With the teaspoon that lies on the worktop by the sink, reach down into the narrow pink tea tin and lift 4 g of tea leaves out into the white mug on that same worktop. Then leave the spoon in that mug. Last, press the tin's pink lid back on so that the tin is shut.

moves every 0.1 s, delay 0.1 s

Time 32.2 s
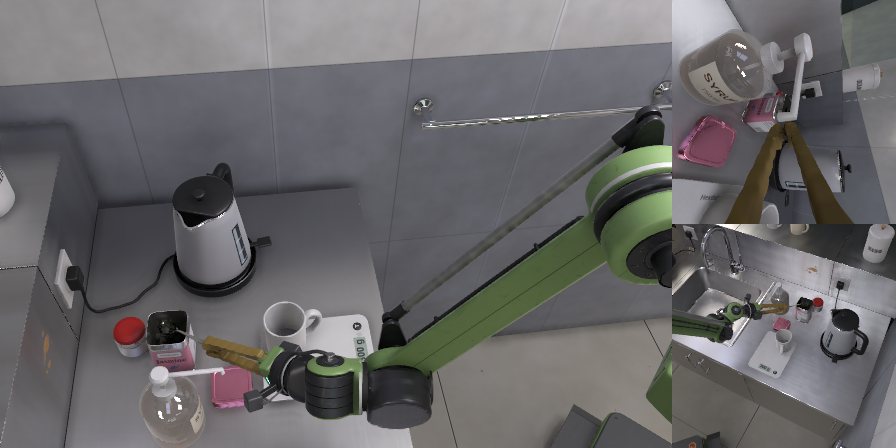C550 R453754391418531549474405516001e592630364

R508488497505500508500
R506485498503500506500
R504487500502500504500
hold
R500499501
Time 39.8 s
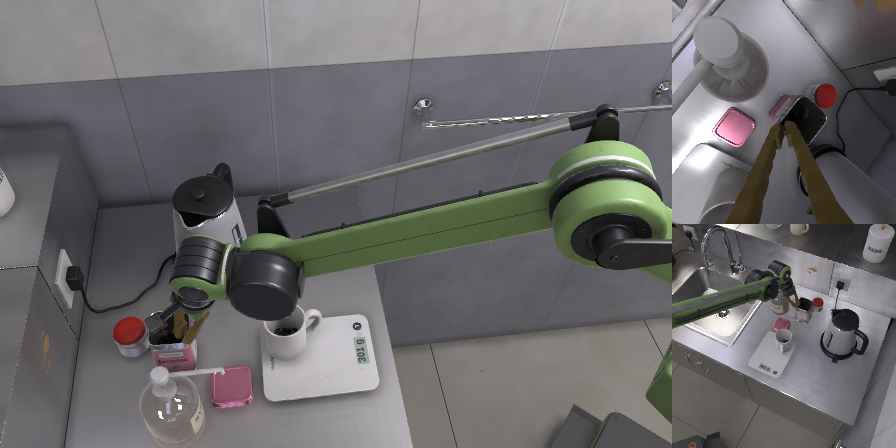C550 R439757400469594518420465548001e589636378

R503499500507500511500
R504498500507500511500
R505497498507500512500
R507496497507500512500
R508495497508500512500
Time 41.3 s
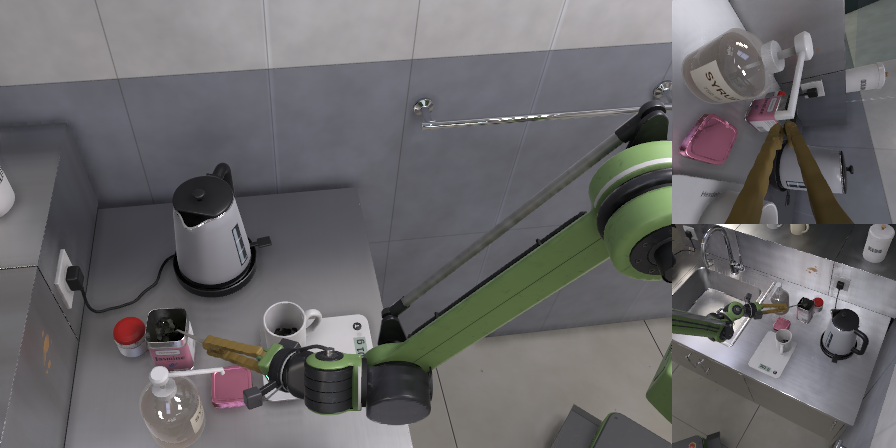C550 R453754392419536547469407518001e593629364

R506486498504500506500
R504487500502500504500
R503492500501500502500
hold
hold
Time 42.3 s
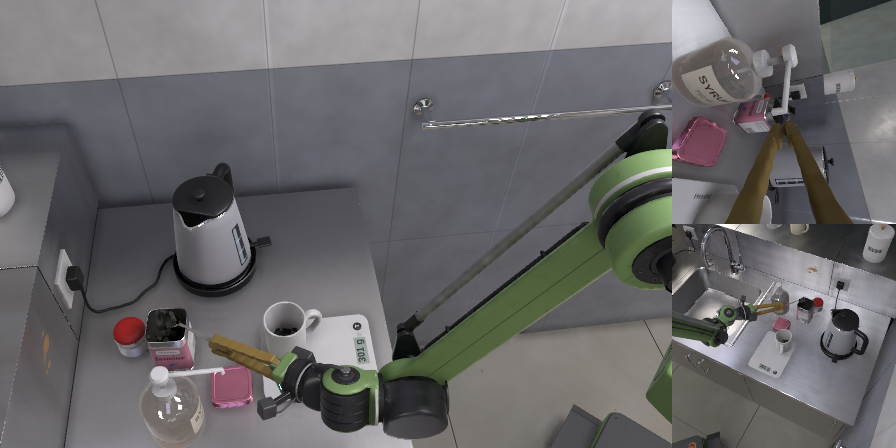C550 R455749390417526549477403513001e593628363

R510498501500502501500
R521497501500504500500
R528497500500506500500
R530498500500507500500
R531498500500508500500
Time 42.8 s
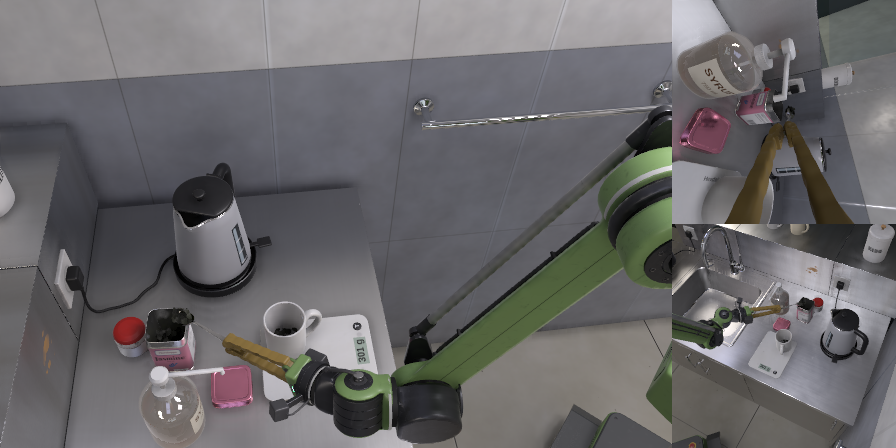C550 R464748390420526554479403515001e596624361

R531497501499508499500
R530498501499507499500
R530499501500507500500
R531499501500508500500
R531500501500508500500
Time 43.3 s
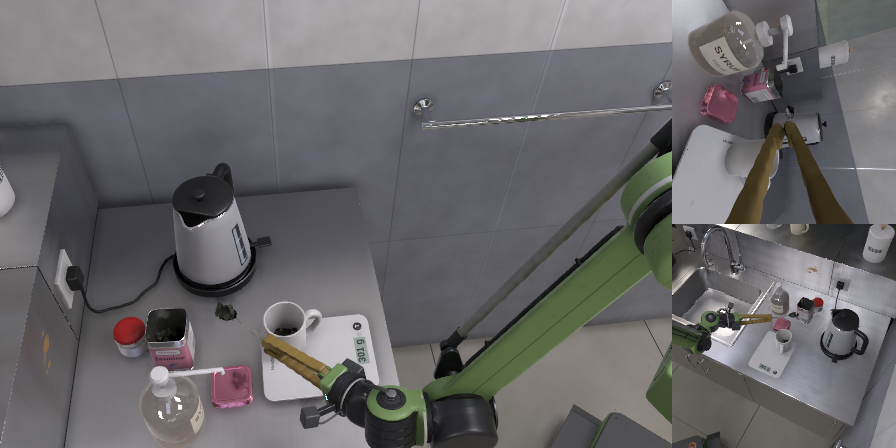C550 R481748390428527565480404518001e599620357

R531500501500507500500
R529500502500507500500
R528501502500507499500
R526501500498507498500
R516498501495504496500
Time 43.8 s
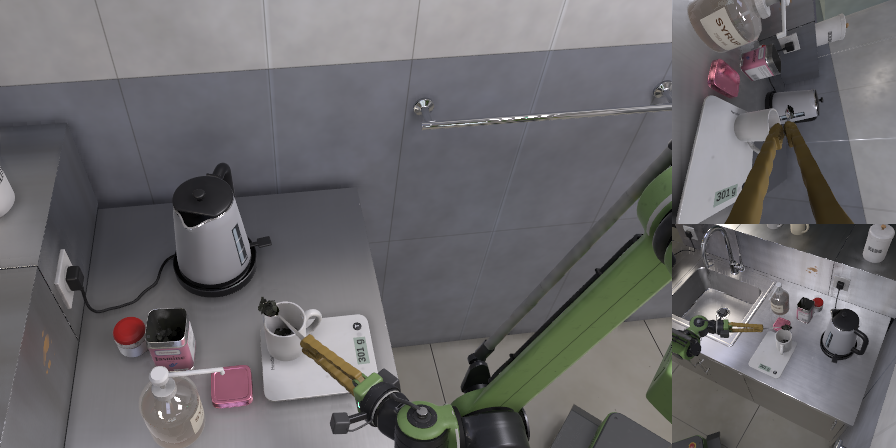C550 R497748390437527573482404521001e602618353

R505494503492502493500
R499491505488501491500
R496489506485500489500
R494488508483499487500
R493487510483499486500
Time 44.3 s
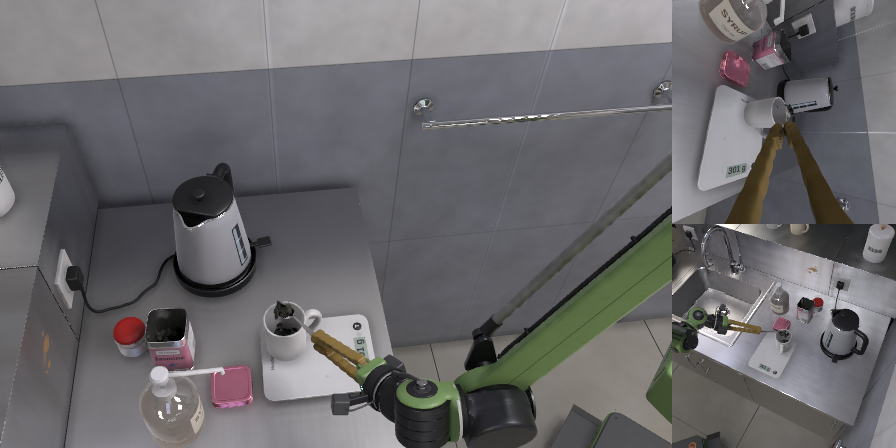C550 R499744392447552567468415541001e616603360

R492486511482499486500
R492486512482499486500
R491487514482500486500
R489488514482500487500
R488490515481500486500
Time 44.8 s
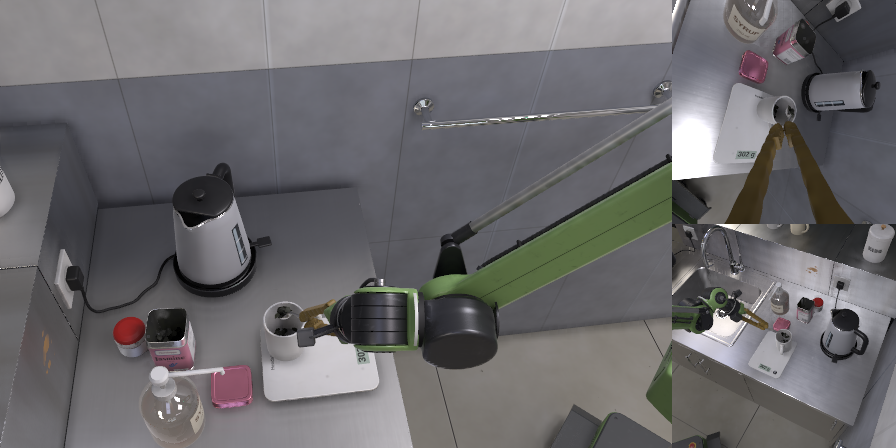C550 R494737398466584543447445565001e624596370

R489491516482500486500
R489492516483500487500
R489494515485500489500
R490497514487500491500
R493498511489500492500
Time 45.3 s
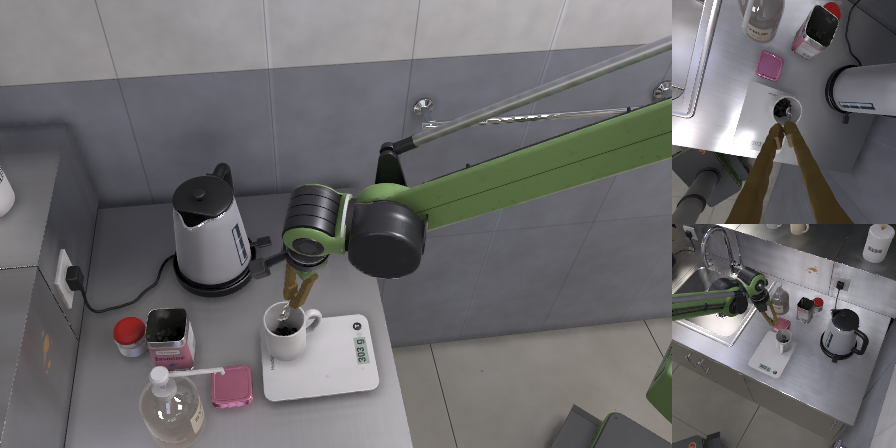C550 R487733406489599513438483577001e616603381

R495498508493500494500
R497499506495500496500
hold
R500499502
hold
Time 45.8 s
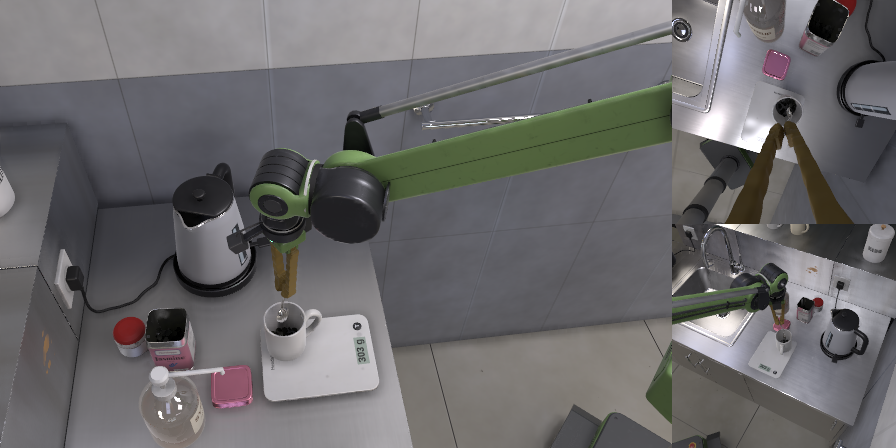C550 R485733409498600503437497578001e612608385

hold
hold
hold
R493486500500498500500
R483474500499496500500
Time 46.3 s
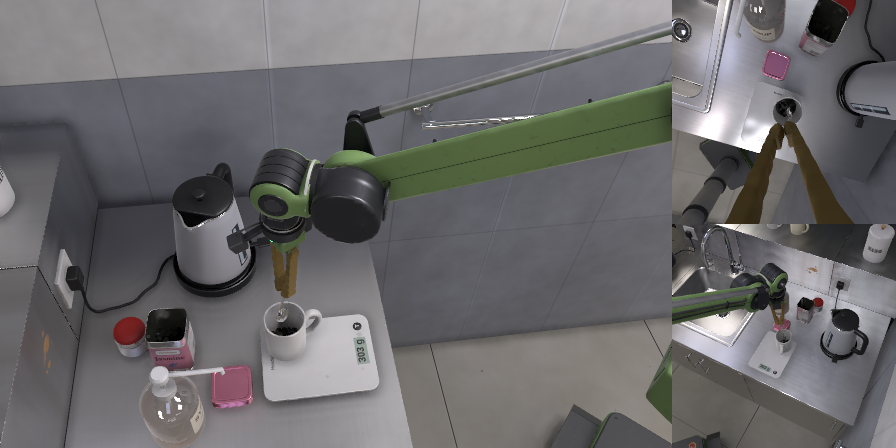C550 R484732409498600503437496578001e612608385

R469478498500494500500
R456488497500491501500
R451496496501490501500
R451499496502490502500
R451500495502490504500
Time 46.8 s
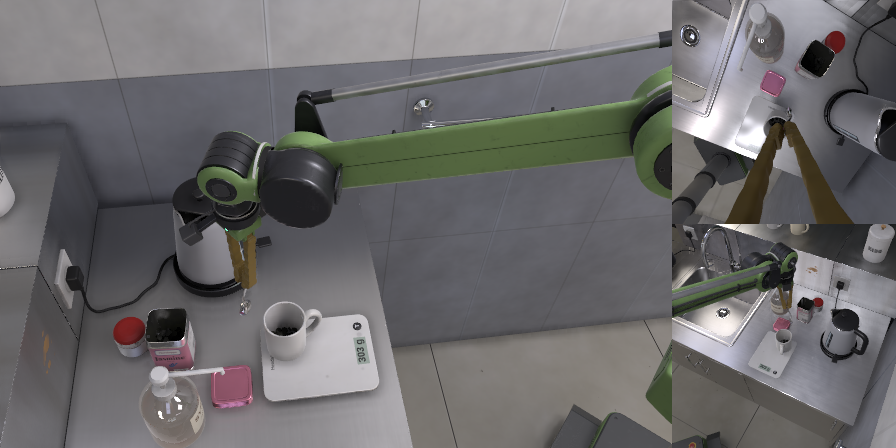C550 R463724407498600503426497568001e599622384

R452501494501490504500
R459505495501490503500
R465511496500491502500
R473518496500494501500
R483530498499496499500
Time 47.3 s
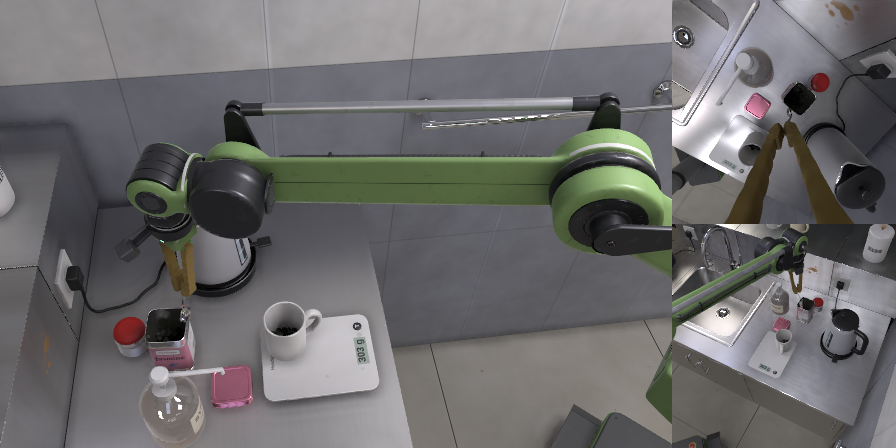C550 R440727403495600504416494553001e584646384

R492536499498498498500
R500531499498499497500
R506521497497500497500
R509513496497500496500
R507510498498500496500
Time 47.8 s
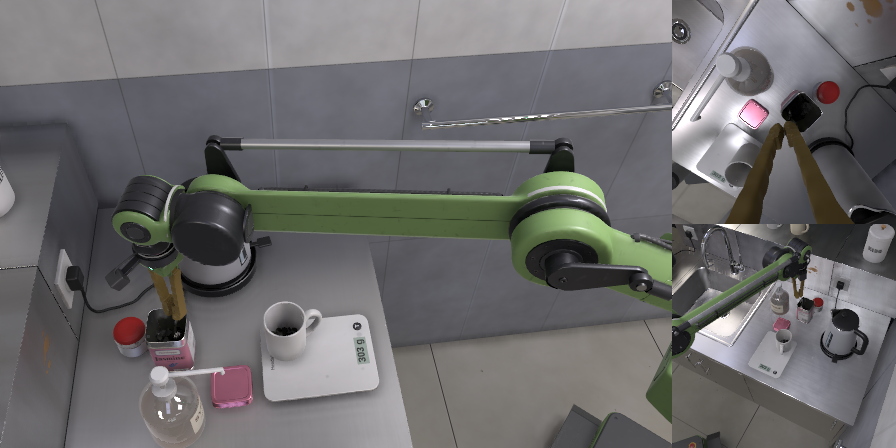C550 R438743401499600500414499551001e579658384

R505511499
R503512499
R501513501
R499514502501500501500
R498513502501500503500
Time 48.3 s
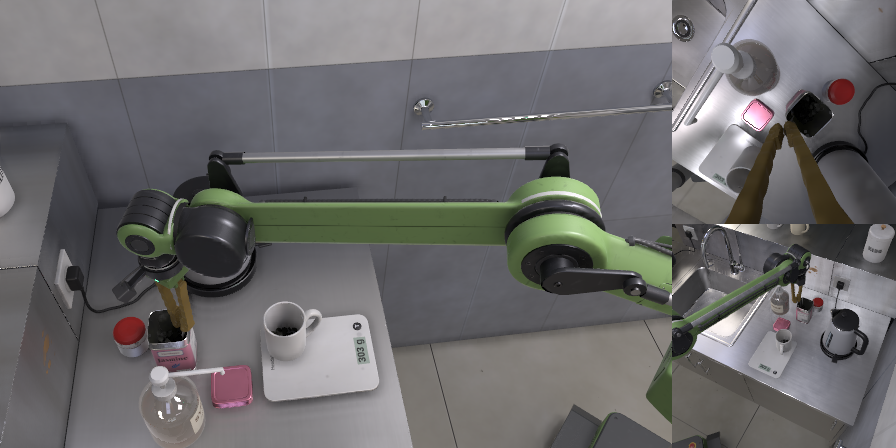C550 R440750401502600499414502551001e579661384

R499510502502500505500
R499506502504500506500
R500504501505500508500
R501503501506500510500
R502502501507500511500
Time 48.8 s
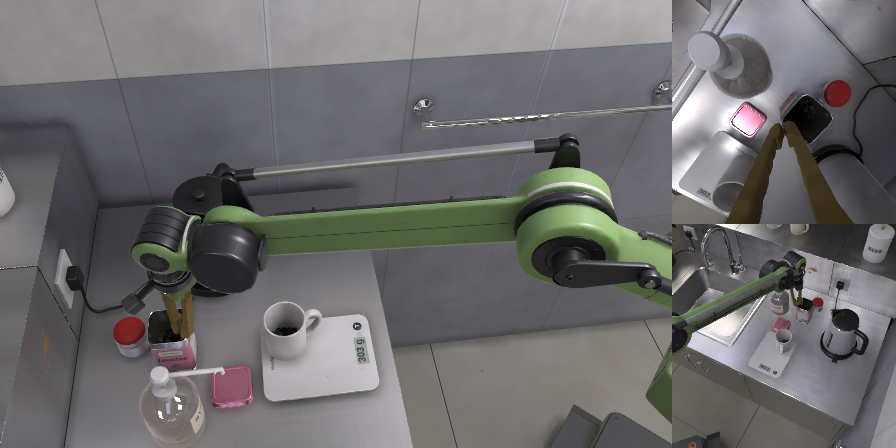C550 R439755401488599507415486551001e583649382

R502502500507500511500
R502501500507500512500
R503500500507500512500
R503500500507500511500
R502500500507500511500
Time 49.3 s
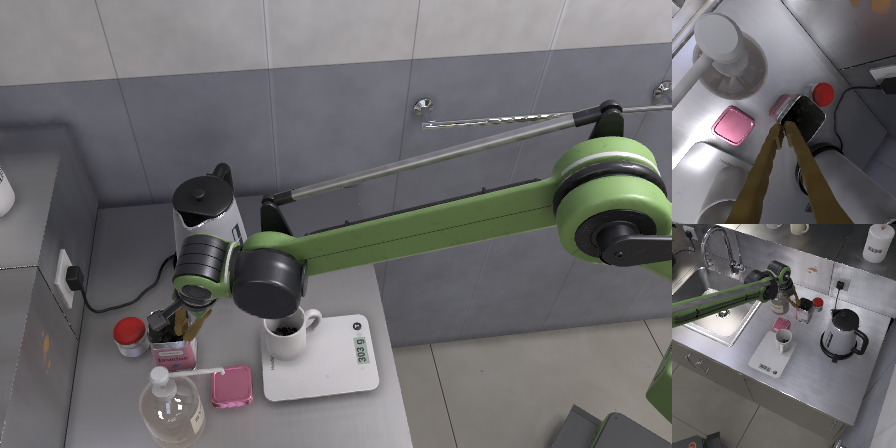C550 R440756400468593519420463548001e589635378

R502500501506500511500
R504498500507500511500
R505497498507500512500
R507496496507500512500
R509496496508500512500
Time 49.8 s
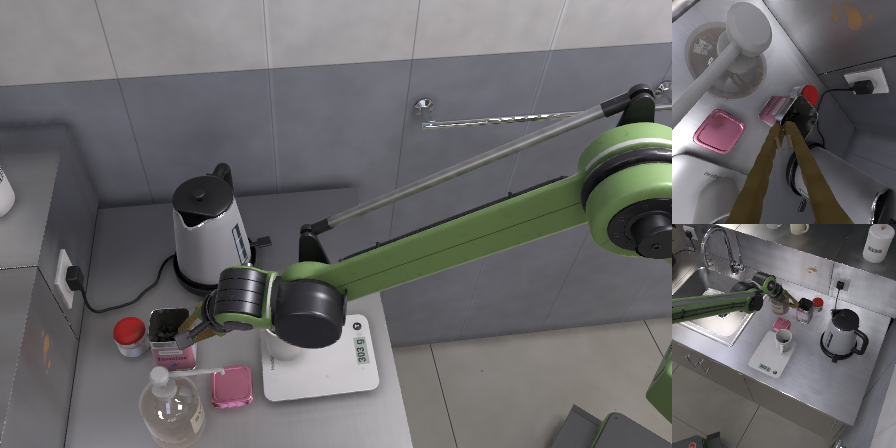C550 R441756399449581530431441541001e594627374

R510496496508500513500
R510497495508501514500
R510498496509501514500
R511497495508500513500
R512496494507500511500
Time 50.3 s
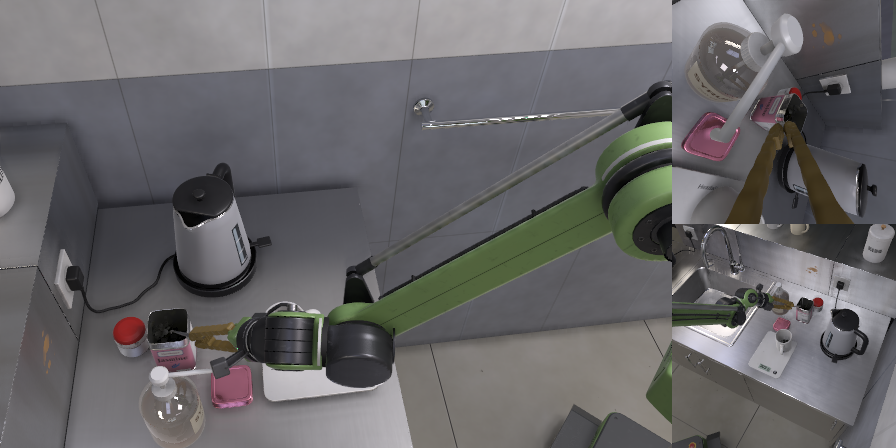C550 R447755397431559541449419530001e595625369

R513496494507500511500
R512500494508500513500
R511500495508500514500
R510495495507500512500
R509489496505501508500
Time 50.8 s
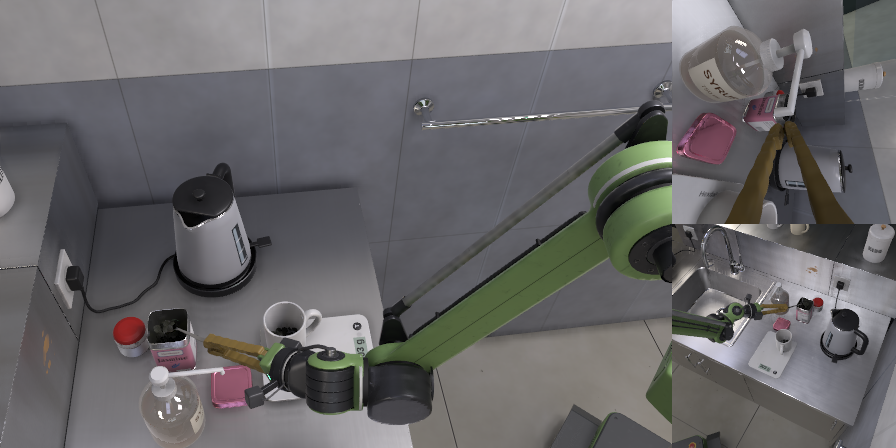C550 R453754393419534547470406517001e592629365

R506485498503501506500
R504487500502500504500
R502493501
hold
hold
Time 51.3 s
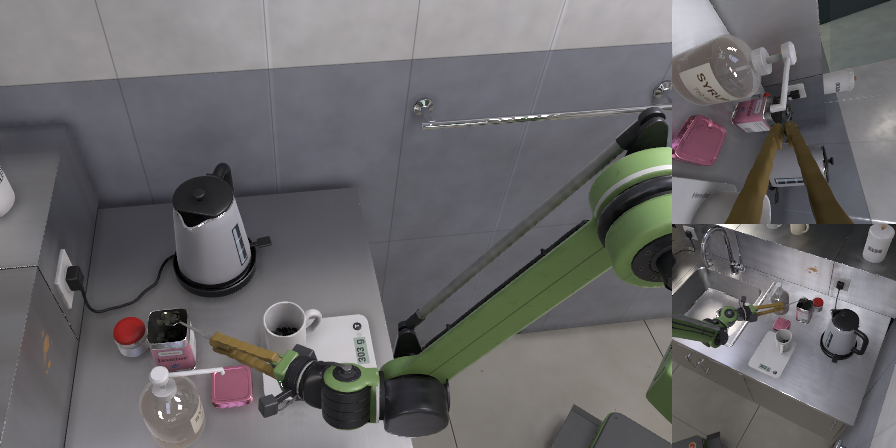C550 R455748391417526549478403513001e593628364

hold
hold
R511498501500502500500
R523497500500505500500
R530497499500507500500
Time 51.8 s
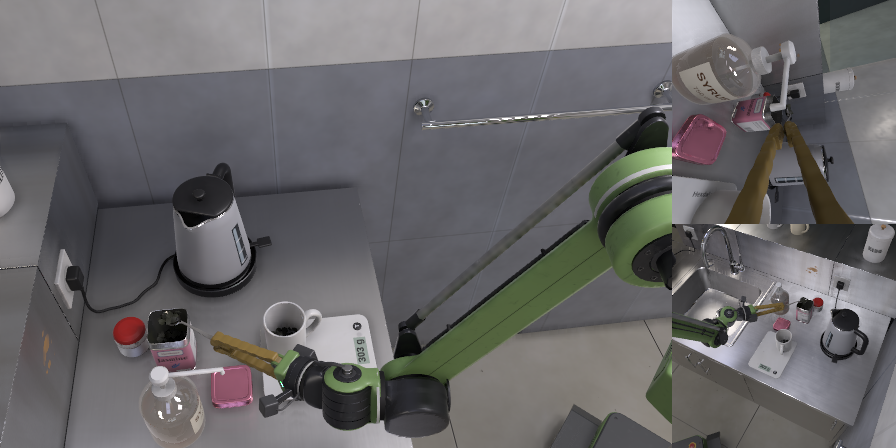C550 R458748391418526551478403514001e595626363

R531498499500508499500
R533498499500508499500
R534498500499508500500
R533499500499508500500
R532499500500508500500
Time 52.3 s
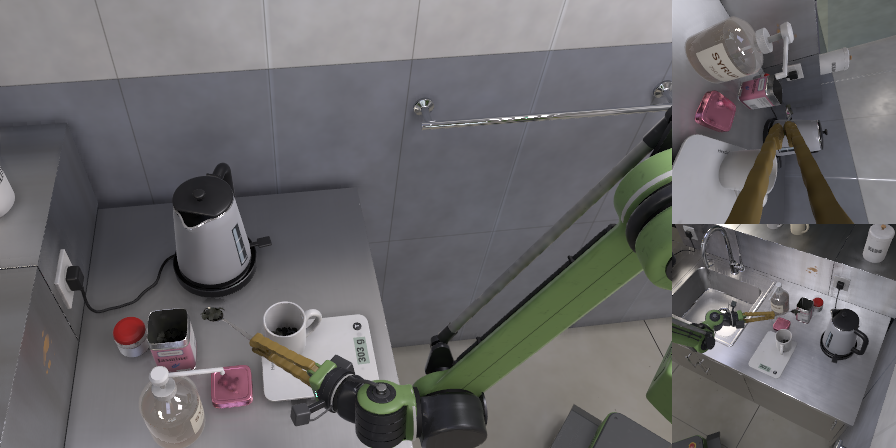C550 R476748390426527562480404517001e599621358

R532499500500508500500
R531500501500508499500
R531500501500508499500
R531500501499507500500
R526500500498506498500
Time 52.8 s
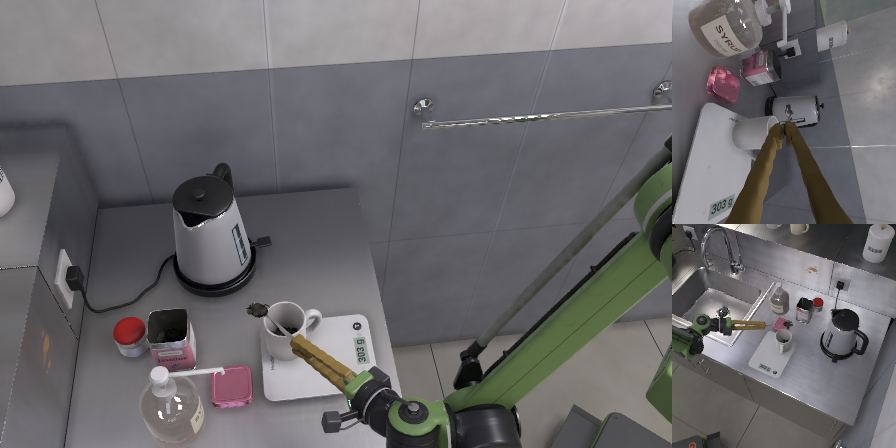C550 R494748390435527571482404520001e602618354

R518499501496505496500
R508495503491503493500
R500491505487501490500
R496488507484500487500
R494486508482499486500
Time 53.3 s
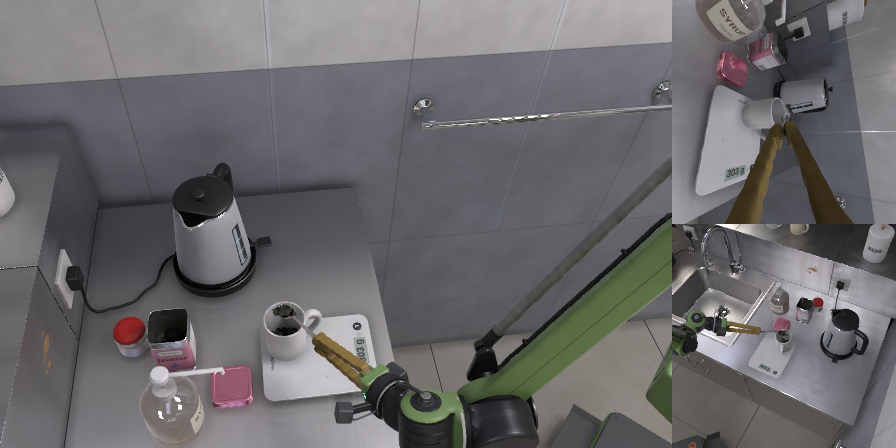C550 R499745391445546570471411536001e613606358

R493485511481499486500
R492485513481499486500
R490486513481499485500
R489487514481500485500
R488488516480500485500
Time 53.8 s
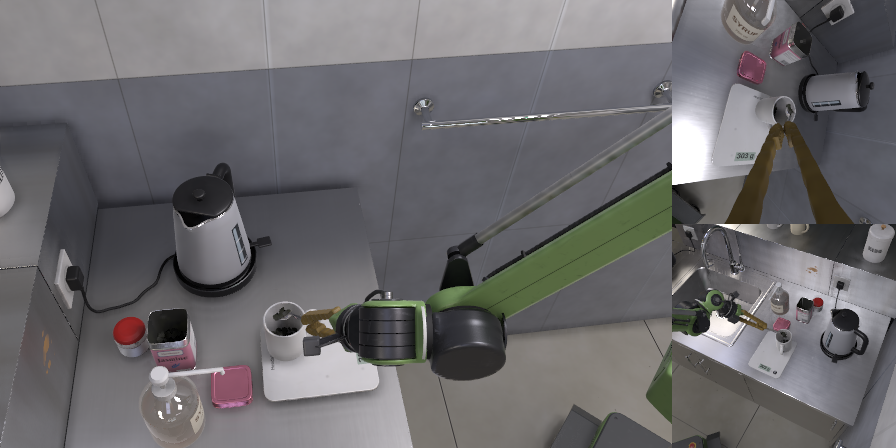C550 R494738397464581546449442563001e625596369

R487490517481500486500
R487492517482500486500
R488493516483500487500
R490495514485500490500
R492497512488500492500
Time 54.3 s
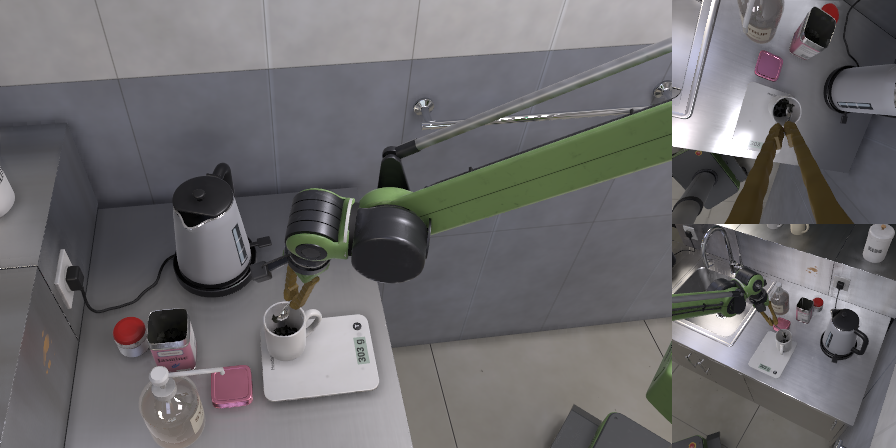C550 R487733405489598514438482577001e617603381

R495498509492500494500
R496499506495500496500
R499499504497500498500
R500499502
hold
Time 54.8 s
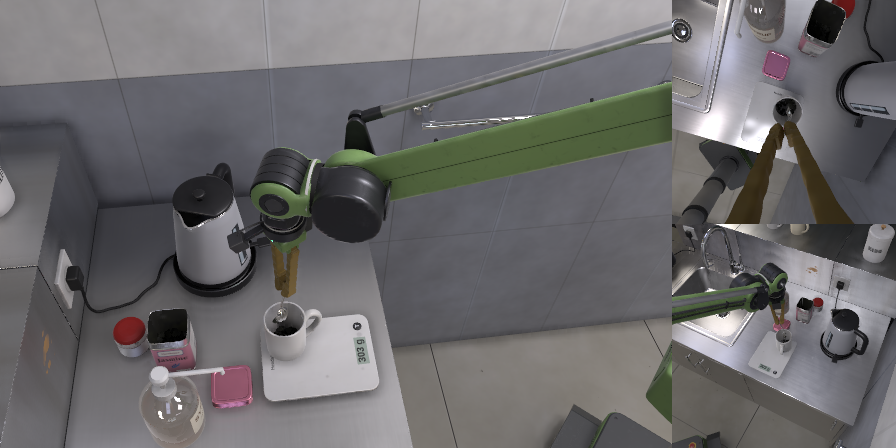C550 R485732409498600502437497578001e613607385

hold
hold
hold
hold
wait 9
R492486501500498499500
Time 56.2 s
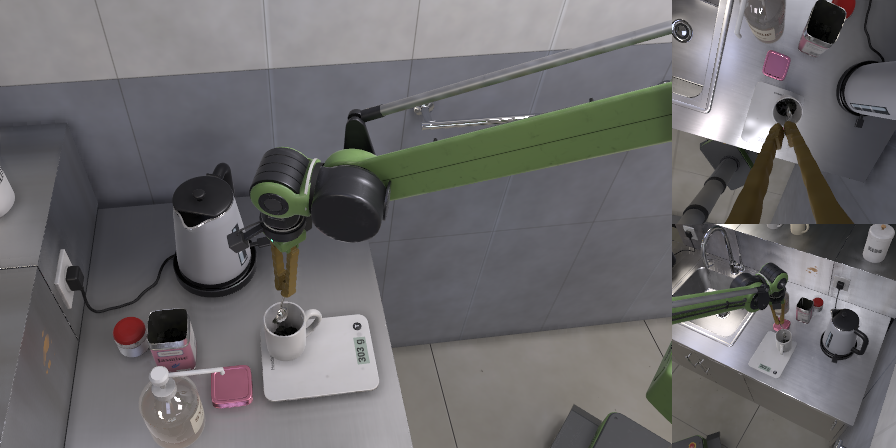C550 R485732409497600503438496578001e613607385

R481474500499496499500
R466479498499493500500
R455490496500490501500
R449497495501489501500
R449499495501490502500
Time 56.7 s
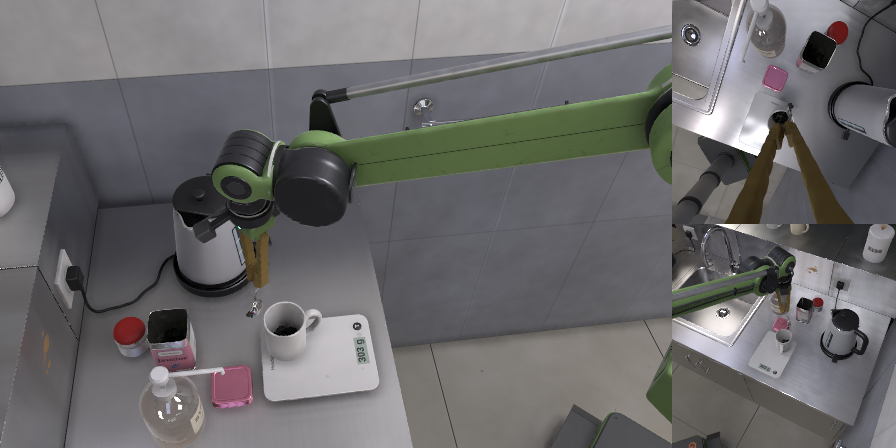C550 R468724407499600502428498570001e601619385

R450500495501490503500
R452502495501489503500
R460507495501491502500
R471514496500493502500
R477518496499494501500
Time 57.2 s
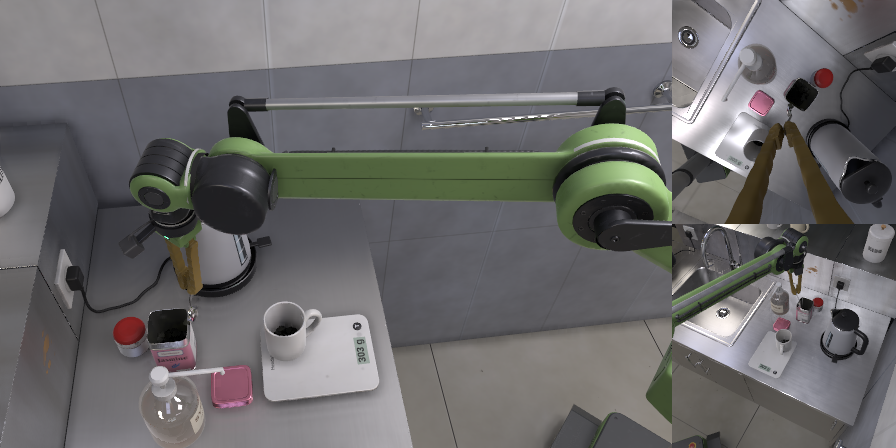C550 R443726403497600503417496556001e585644384

R485527497499496499500
R494535498499498498500
R503530498498499498500
R507520497498500498500
R508514497498500497500
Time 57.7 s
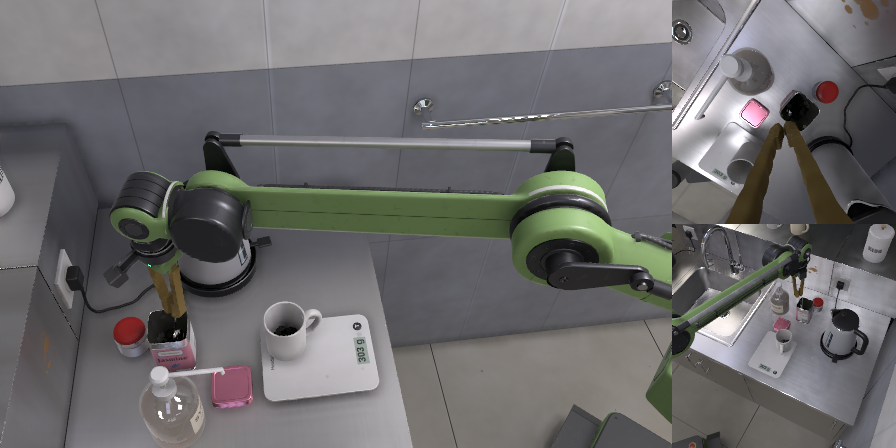C550 R438742401499600500414499551001e580657384

R507511497498500496500
R504511499
R501513501500500500500
R500514502501500502500
R499513502501500503500
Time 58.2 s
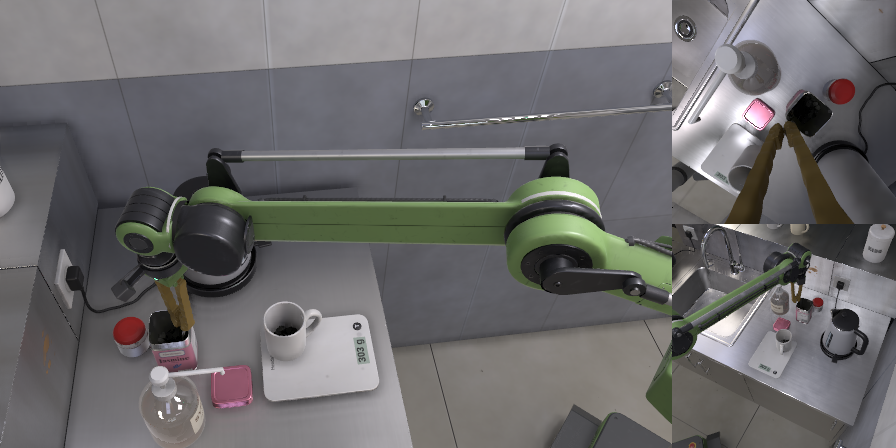C550 R440749400502600499414502551001e579659384

R498510502502500505500
R499507502504500507500
R501504501506500510500
R502503500507500511500
R503502500508500512500
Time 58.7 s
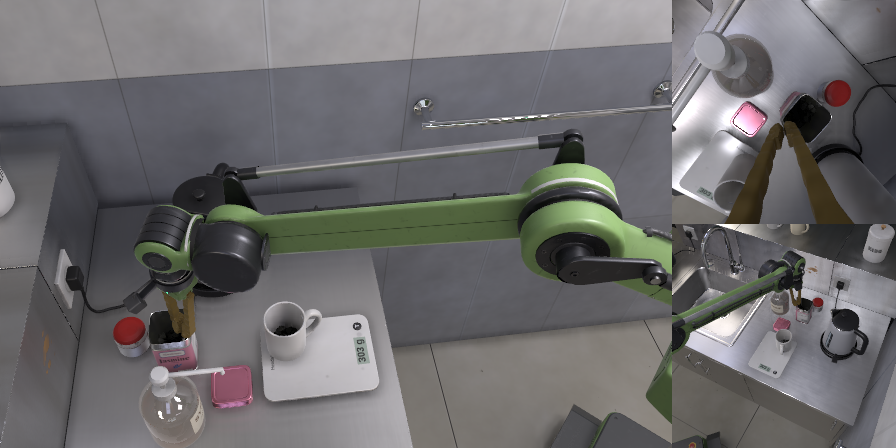C550 R440754401489599506415487551001e584646382

R503502500508500512500
R503501500507500512500
R503501500507500512500
R502501500506500511500
R501501501506500511500
